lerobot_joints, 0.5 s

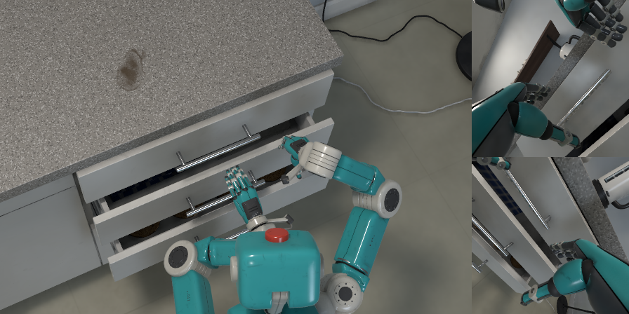R joints 128 52 -54 104 -96 113 -133, 385 -183 824, 0 0 -100, 100 0 0, 63, tips 10 -8 81, 14 69 82, 3 70 83, -8 70 80, -19 69 68. L joints 93 -9 -62 123 -28 -116 46, 384 -62 820, 87 0 -50, -50 0 -87, 63, tips 10 8 81, 14 -70 82, 3 -70 82, -8 -70 80, -18 -68 68. Torso joints 9. Camera -173 316 2328, 37 -24 -90, -44 -89 6
{"right_j1.pos": 128.0, "right_j2.pos": 52.3, "right_j3.pos": -53.6, "right_j4.pos": 104.4, "right_j5.pos": -96.3, "right_j6.pos": 113.4, "right_j7.pos": -132.8, "right_grip.pos": 100, "right_thumb_x.pos": 9.8, "right_thumb_y.pos": -7.6, "right_thumb_z.pos": 81.3, "right_index_x.pos": 13.9, "right_index_y.pos": 69.4, "right_index_z.pos": 82.1, "right_middle_x.pos": 2.6, "right_middle_y.pos": 69.8, "right_middle_z.pos": 82.7, "right_ring_x.pos": -8.3, "right_ring_y.pos": 70.1, "right_ring_z.pos": 80.3, "right_little_x.pos": -18.6, "right_little_y.pos": 68.6, "right_little_z.pos": 67.6, "left_j1.pos": 92.9, "left_j2.pos": -9.1, "left_j3.pos": -61.8, "left_j4.pos": 123.3, "left_j5.pos": -28.3, "left_j6.pos": -116.1, "left_j7.pos": 45.7, "left_grip.pos": 100, "left_thumb_x.pos": 10.2, "left_thumb_y.pos": 7.8, "left_thumb_z.pos": 81.3, "left_index_x.pos": 13.8, "left_index_y.pos": -69.6, "left_index_z.pos": 81.9, "left_middle_x.pos": 2.9, "left_middle_y.pos": -69.9, "left_middle_z.pos": 82.5, "left_ring_x.pos": -8.3, "left_ring_y.pos": -70.2, "left_ring_z.pos": 80.1, "left_little_x.pos": -18.2, "left_little_y.pos": -68.1, "left_little_z.pos": 67.9, "t1.pos": 8.6}

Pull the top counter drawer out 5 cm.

{"done": true}
